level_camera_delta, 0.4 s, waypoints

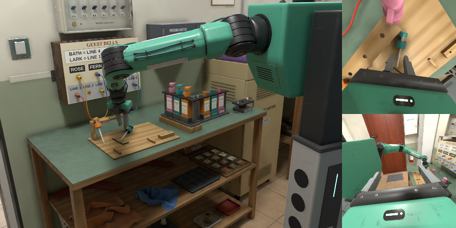R 432 76 1442, -80 7 -60, -60 -4 80, 110. L -242 516 1374, 7 98 19, 95 -1 -31, 26. Base. Camera 594, -1 32 95, 100 2 0

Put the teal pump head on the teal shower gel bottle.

R500500500500500500500 L506550506502496508500 B500500500
